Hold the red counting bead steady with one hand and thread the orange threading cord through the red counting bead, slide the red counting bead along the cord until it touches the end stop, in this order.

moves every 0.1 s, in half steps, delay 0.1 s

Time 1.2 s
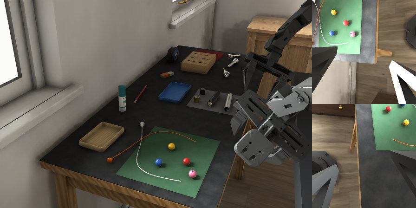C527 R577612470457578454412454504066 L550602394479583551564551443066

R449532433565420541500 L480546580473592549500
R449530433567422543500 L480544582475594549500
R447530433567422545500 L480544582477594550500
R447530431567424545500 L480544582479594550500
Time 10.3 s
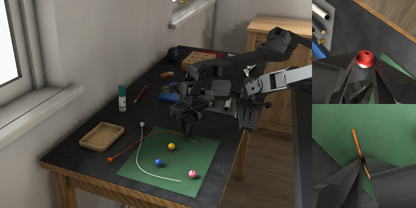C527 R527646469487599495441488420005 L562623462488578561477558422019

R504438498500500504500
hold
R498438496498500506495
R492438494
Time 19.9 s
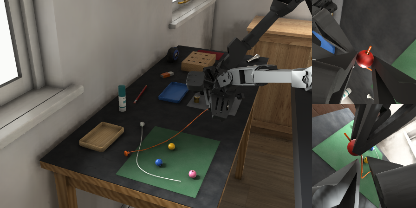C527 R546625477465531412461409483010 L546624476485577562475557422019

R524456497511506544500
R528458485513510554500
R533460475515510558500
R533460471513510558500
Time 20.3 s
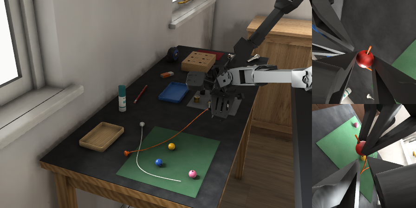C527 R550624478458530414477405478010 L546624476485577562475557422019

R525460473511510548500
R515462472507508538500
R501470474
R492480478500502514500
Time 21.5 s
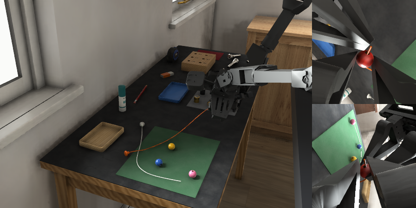C527 R554624471446524419503405470010 L546624476485577562475557422019

R482490486
R482490486
R484488490500500504500
R488488492500500504490
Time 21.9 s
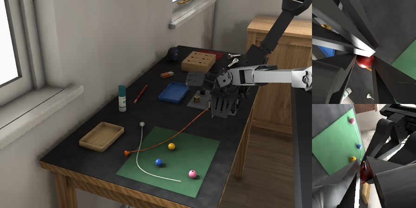C527 R553624470445524420503405470010 L546624476485577562475557422019

hold
hold
hold
R494484496
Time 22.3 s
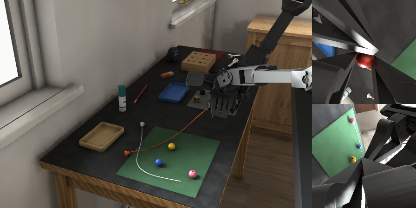C527 R553624469445524420503405470000 L546624476485577562475557422019

R500474494498500506500
R510464492496500506500
R518460490496500508500
R526460489496498508500
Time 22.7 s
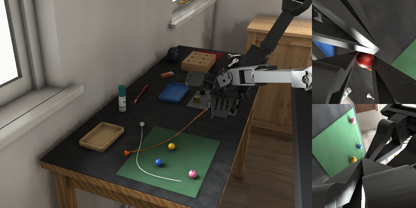C527 R553625469445524420502405470000 L546624476485577562475557422019

R526456487
R526458487
R526460487
R522460488
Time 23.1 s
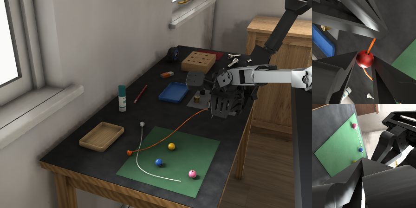C527 R558625468445524420502405470000 L546624476485577562475557422019

R514460490
hold
hold
hold
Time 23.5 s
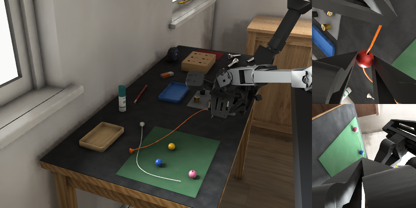C527 R561625467445524420502405470000 L546624476485577562475557422019

hold
hold
hold
hold
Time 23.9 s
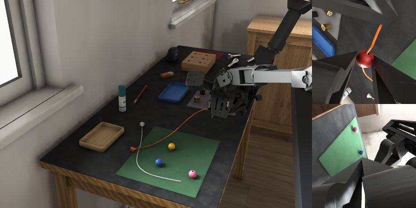C527 R561624467445524420502405470000 L546624476485577562475557422019

hold
R492458506506494512500 L484442506510494500500
R484456518520488516500 L468422501512488498500
R471454539537478525500 L442416491510480492500
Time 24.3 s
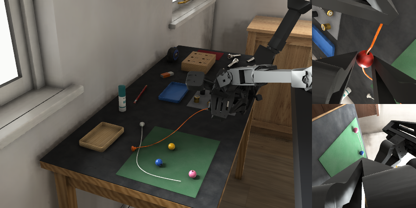C527 R561625467447525419503405468000 L546624476485578561476558422019

R457450555549470533500 L422418482508474490500
R445448563557466539500 L411442474504468486500
R439448565561462545500 L407470470502466484500
R435448561563460547500 L407478468500466484500
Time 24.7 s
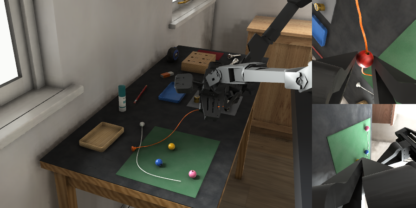C527 R557624475456541420520418447000 L536623472483580557492557418019

R433450557563460547500 L407482466500466484500
R431464555563458543500 L407486464500466486500
R429478555563458539500 L407486464500466486500
R425484554563456535500 L405484466502466486500
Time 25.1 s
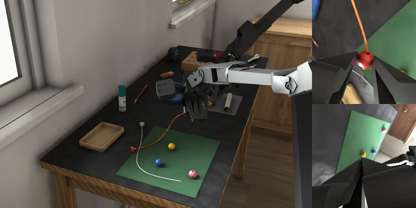C527 R549623483464560428547445431000 L523623466480583553512555417019

R425492556563454529500 L405486466502466486500
R427494552565454525500 L405486464502464486500
R427492550568454523500 L407488464504464486500
R429488549570458519500 L407488464504466486500
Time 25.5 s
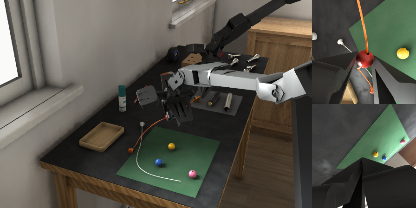C527 R539623491470577444570477432000 L510624460478585548531553421019

R433486545570460515500 L409490464504466488500
R443484535562468511500 L421488470504472490500
R453484529552476507500 L434486477504476492500
R471484525534486505500
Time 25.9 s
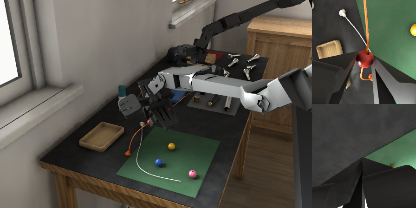C527 R531624498475591468583504444000 L497625454477587544548550428019

R489480528 L476474497506492500500
R507466534506496506500 L492446508508496504500
R521452538500498508500 L500418514512500508500
R525444541498500510500 L504416512510500508500
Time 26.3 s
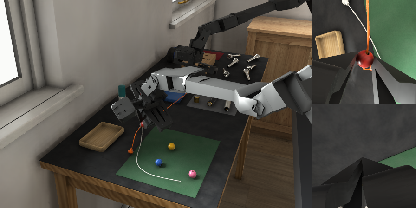C527 R530626503478595477586508450000 L494626453477587543552549430019

R521434532 L508422510508500508500
R528442523496502514500 L516426502502498506500
R540454513496500512500 L528434495496494504500
R562464505494498514500 L548442483486490504500
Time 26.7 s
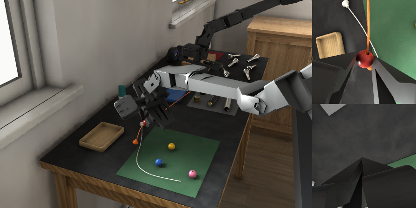C527 R536624508477595477586509449000 L496625453476588542553548430019

R580472498494498514500 L564446477478486504500
R590484494494498514500 L577456474472484505500
R590496488494500512500 L579470472468484507500
R586510484 L579504470462484507500
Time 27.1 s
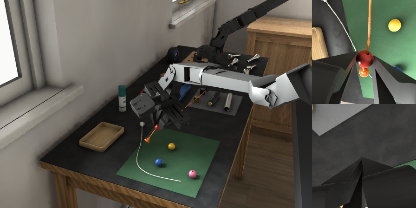C527 R548626508475594475586510450000 L506627448475594525560535428019

R580520482496498508500 L575534468458486509500
R574528478498498506500 L571548469460486511500
R569536475500498504500 L565562469460488513500
R558540477500498500500 L555556473466490513500
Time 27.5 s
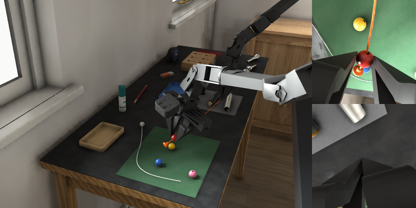C527 R562634506475593474586509451000 L517633443470595502565522427019

R546540481502498498500 L542540481474492511500
R530526487 L526522487482496508500
R516516492
R508508496500500500500
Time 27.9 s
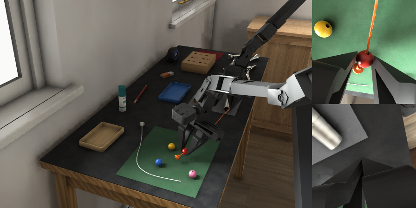C527 R569640503477594475587509452000 L524641440466593487567514427019

hold
hold
hold
hold
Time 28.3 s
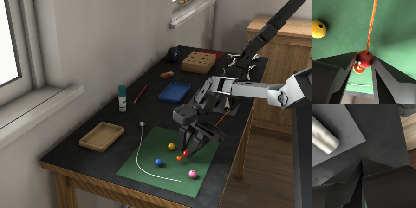C527 R569641503477594475587508452000 L524641440466593486567513427019

hold
hold
hold
hold
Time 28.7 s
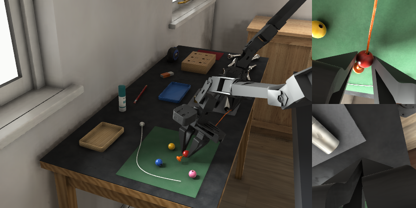C527 R569641503477594475587508452000 L524641440466593486567513427019

hold
L492464508506500504500
L486446508510500504500
L482442504
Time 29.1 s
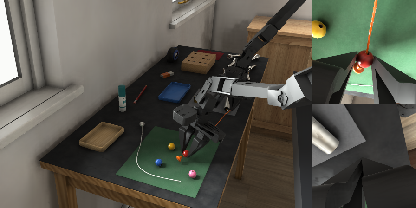C527 R569641503477594475587508452000 L524641439466593486567513427019

L478442500
L478442498512502506500
L480442500
L484444504
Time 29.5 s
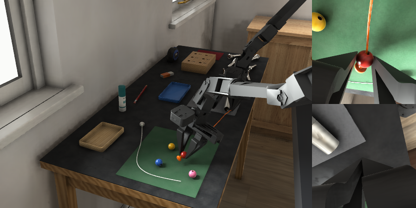C527 R569641503477594475587508452000 L522641438466593485567513427019

hold
L488446510510500504500
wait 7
L488446510
hold
hold
hold
hold
R500506498 L492468514508500504500
R500514498 L496486518506500504500
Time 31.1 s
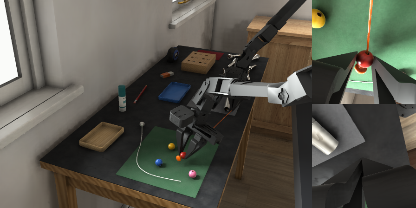C527 R569641503477594475587508452000 L522641437466593486566514426019

R500520498 L496492518
R502520498498500500514 L498498516
R502514498 L498502510502500502500
L498498506
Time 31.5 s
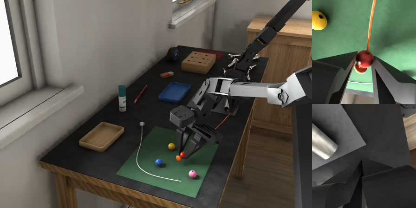C527 R569643503477594475587508452010 L522642438465593487566514427019

R500502500500500500500 L494474506506500502500
L488450510510500504500
L484448508
R498496502500500502500 L484452506510502504500
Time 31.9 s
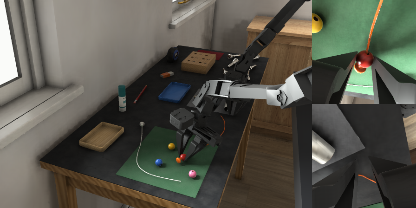C527 R569645502478594474587508452014 L522643438465593486567514427019

R496480502500500504500 L488472502506502502500
R494462504498502506500 L492492500504502502500
R494450506 L494494502502502502500
R494438506498502508540 L496492502502502502510
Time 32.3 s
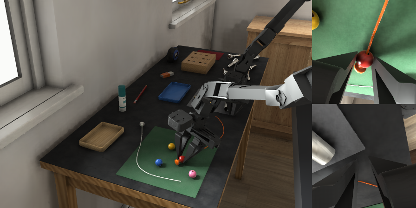C527 R570645503478594475588508452014 L521644437466593486566513426019

R498430506498500508540 L496490502502500502508
R504422508500500508540
R512412510500502506510
R518402512 L496484504
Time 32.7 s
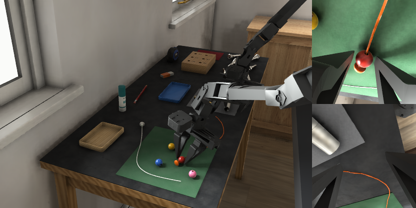C527 R570639504477594475587508452059 L521644436466593486566513426027

R520402512 L496456512508500504500
R520410512 L496426520512500504500
R514432510 L498412522514500504500
R506452506 L502400522516500504533
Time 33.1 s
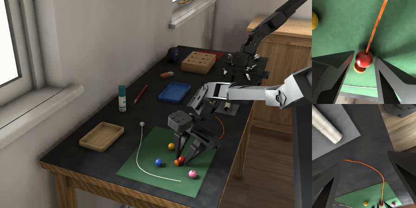C527 R574628505477594475587508451060 L521644436466593486566513426027

R500468504500502506500 L504394518520502498500
L510392508524504491500
L516388498532506481500
L520382494539508473500
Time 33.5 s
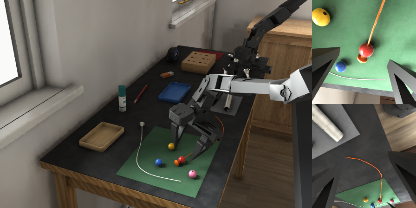C527 R575625506477594476587509451060 L523638437468594489566514426060

R498476498 L520380496543508471500
L518384496541506473500
L512404500532502483500
hold
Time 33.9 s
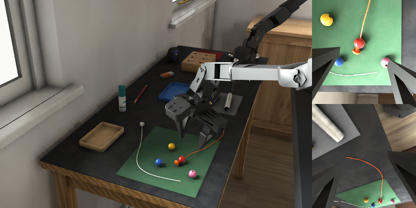C527 R575625506477594476587509451060 L526628435485599505565514425060

hold
L498450506512500502500
hold
hold
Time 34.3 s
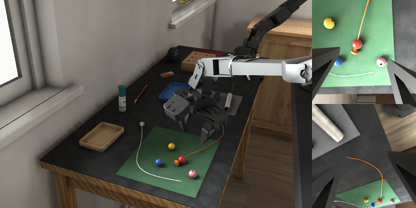C527 R575625506477594476587509451060 L528624435490599510566514426060

hold
hold
hold
hold
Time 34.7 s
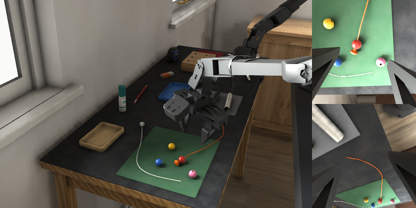C527 R575625506477594476587509451060 L528624435490599510566514426060

hold
hold
hold
hold
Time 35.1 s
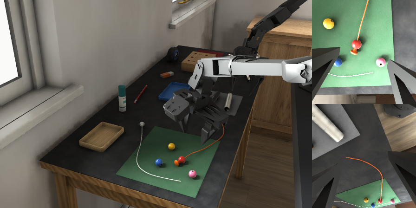C527 R575625506477594476587509451060 L528624435490599510566514426060

done
